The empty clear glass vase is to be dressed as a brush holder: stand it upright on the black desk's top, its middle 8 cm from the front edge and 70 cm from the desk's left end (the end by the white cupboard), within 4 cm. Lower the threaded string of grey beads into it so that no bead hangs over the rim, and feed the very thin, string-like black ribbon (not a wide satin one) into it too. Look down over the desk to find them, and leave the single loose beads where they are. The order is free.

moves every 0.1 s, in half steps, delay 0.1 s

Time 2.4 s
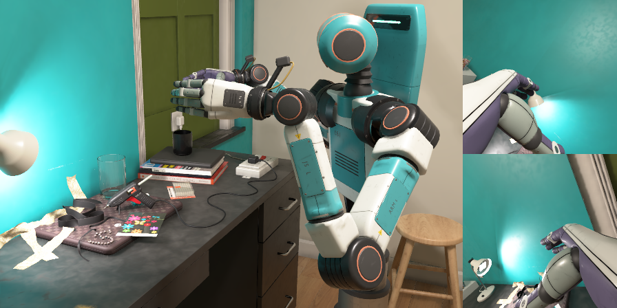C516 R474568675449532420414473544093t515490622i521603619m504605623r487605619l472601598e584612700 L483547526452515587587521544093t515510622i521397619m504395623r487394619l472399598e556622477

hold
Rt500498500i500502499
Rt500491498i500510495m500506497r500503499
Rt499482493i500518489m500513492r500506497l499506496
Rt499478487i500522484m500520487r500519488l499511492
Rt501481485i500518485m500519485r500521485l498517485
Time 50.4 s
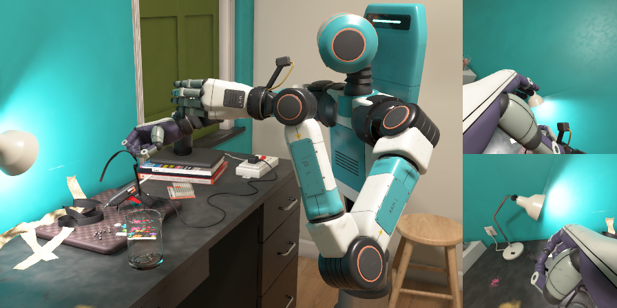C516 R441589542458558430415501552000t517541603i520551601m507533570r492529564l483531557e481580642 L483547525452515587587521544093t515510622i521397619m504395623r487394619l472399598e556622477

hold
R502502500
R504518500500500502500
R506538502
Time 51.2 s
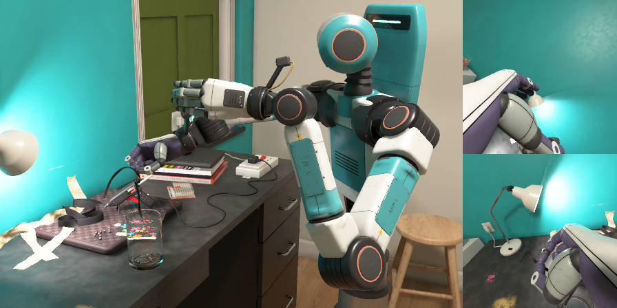C516 R442601543457558430415500552000t517541603i520551601m507533570r492529564l483531557e482585643 L483547526452515587587521544093t515510622i521397619m504395623r487394619l472399598e556622477

R511554517508500495500e507520513
R518544527511500493500e505510518
R527526538517500491500e504494524
R532508546523500488500
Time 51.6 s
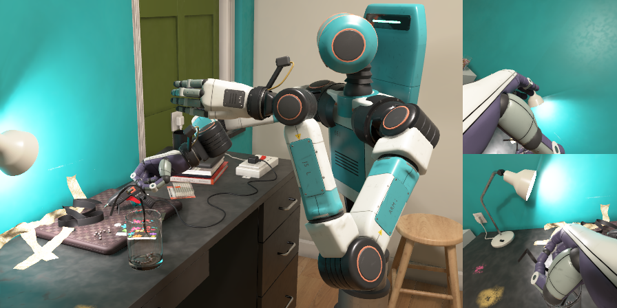C516 R445612547460564434415500552000t517541603i520551601m507533570r492529564l483531557e484589646 L483547525452515587587521544093t515510622i521397619m504395623r487394619l472399598e556622477

R534494547525500484500
R532492544525500484500
R525494536523500486500
R518494527519500488500
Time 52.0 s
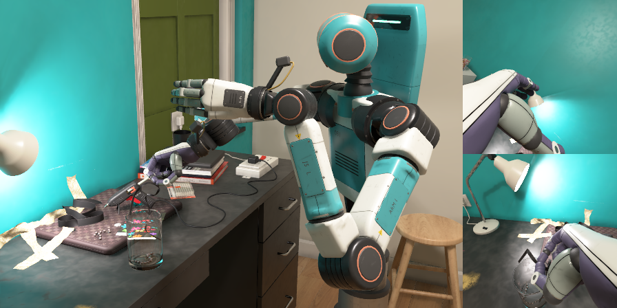C516 R453612558467578447415500552000t517541603i520551601m507533570r492529564l483531557e484585650 L483547526452515587587521544093t515510622i521397619m504395623r487394619l472399598e556622477

R509494513
hold
hold
R500500500
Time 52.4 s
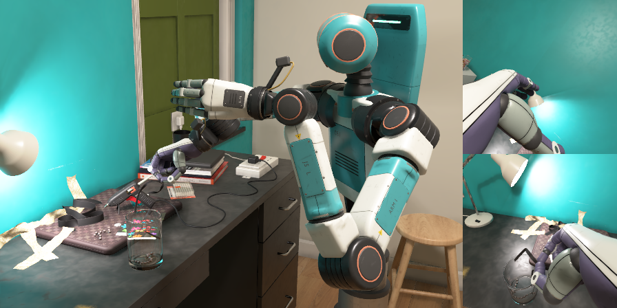C516 R454612560471583452415500552000t517541603i520551601m507533570r492529564l483531557e484583651 L483547526452515587587521544093t515510622i521397619m504395623r487394619l472399598e556622477

hold
hold
hold
hold
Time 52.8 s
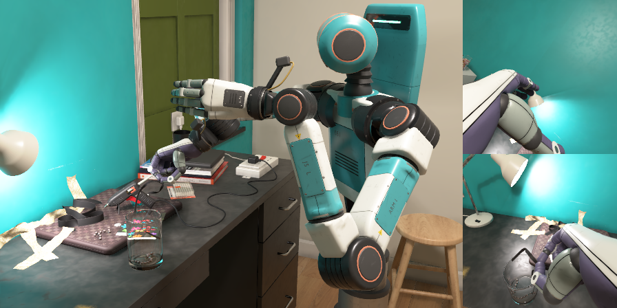C516 R454612560470583452415500552000t517541603i520551601m507533570r492529564l483531557e484583651 L483547526452515587587521544093t515510622i521397619m504395623r487394619l472399598e556622477

hold
hold
hold
hold
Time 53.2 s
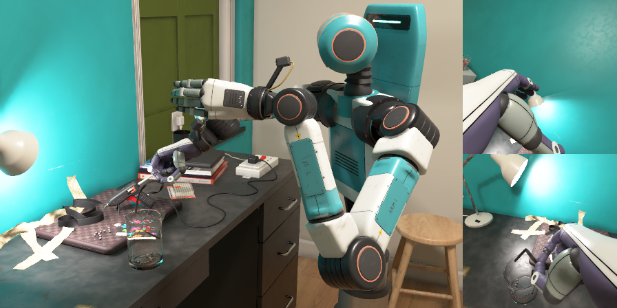C516 R454612560470583452415500552000t517541603i520551601m507533570r492529564l483531557e484583651 L483547526452515587587521544093t515510622i521397619m504395623r487394619l472399598e556622477

hold
R500500500502500500500
R498512498506500496500
R496528496511500493500
R493536493513500491500e494500480
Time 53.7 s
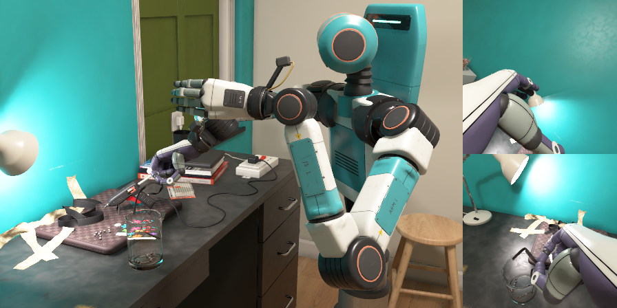C516 R454614560472585455415500552000t517541603i520551601m507533570r492529564l483531557e484583650 L483547526452515587587521544093t515510622i521397619m504395623r487394619l472399598e556622477

R489536489513500491500
R483530483510500495500
R478526478506500498500
R476522476504500498500
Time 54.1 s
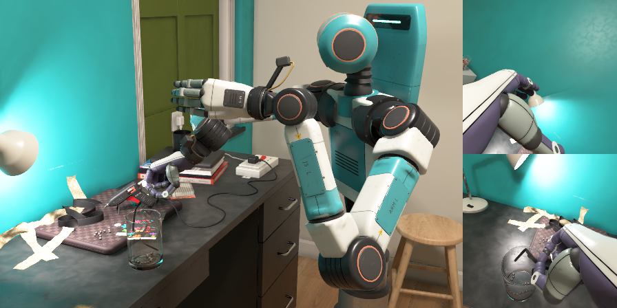C516 R451622557477590462415500552000t517541603i520551601m507533570r492529564l483531557e483584645 L483547525452515587587521544093t515510622i521397619m504395623r487394619l472399598e556622477

R476520476502500496500
R478520480500500496500
R481520484498500496500
R483520487498500494500
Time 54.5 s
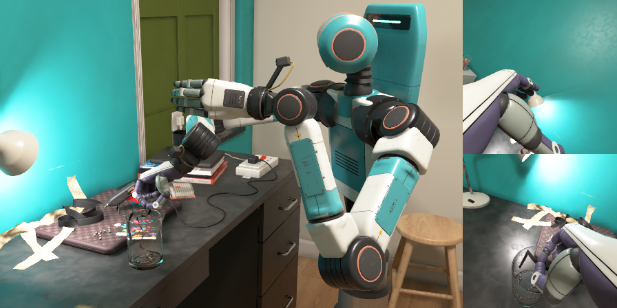C516 R446627553480591463415502552000t517541603i520551601m507533570r492529564l483531557e482586639 L483547525452515587587521544093t515510622i521397619m504395623r487394619l472399598e556622477

R487518491495500492500
R494512497
R498504500498500498500
hold
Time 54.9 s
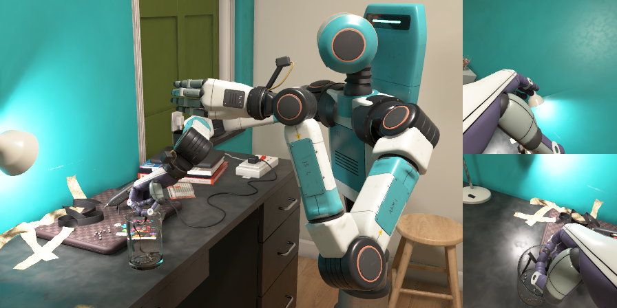C516 R443630551483591461415507552000t517541603i520551601m507533570r492529564l483531557e482589638 L483547526452515587587521544093t515510622i521397619m504395623r487394619l472399598e556622477

hold
Rt501508495i501494495m500500501r500501500l500500502
Rt501502498i500501499m500501507r499501505l500500506
Rt500495501i498509502m500502512r499501506l500501510
Rt500493501i498512504m500503511r499502511l500501508
Rt500493501i498510503m500501506
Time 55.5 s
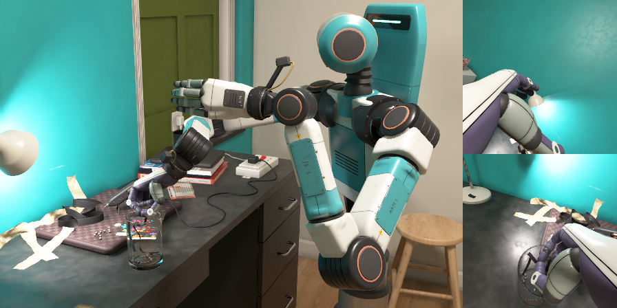C516 R443630551484590461415507552000t517540603i520553601m507533576r492529569l482531561e482589638 L483547525452515587587521544093t515510622i521397619m504395623r487394619l472399598e556622477

Rm500501503r500500505
Rm500501503r500501503l500501505
hold
R500484500t500496500i499503500m499501503e498488500
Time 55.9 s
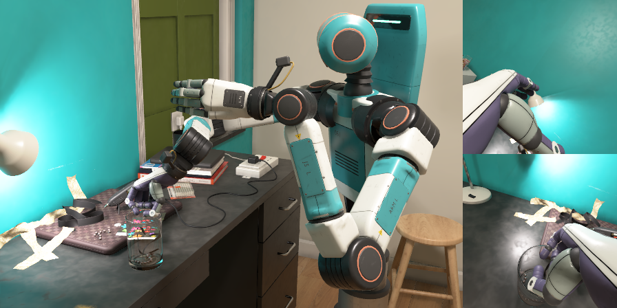C516 R443630551484590461415507552000t517534604i518563604m507535583r491531577l482532567e482589638 L483547525452515587587521544093t515510622i521397619m504395623r487394619l472399598e556622477

R500460500t500494501i499504501e494472500
R509442517494500504500t500496500i500503500m500500502
R522436544485500513500t500495500i500504501m500500501l500500501
R529442566478500520500t499494500i499507500
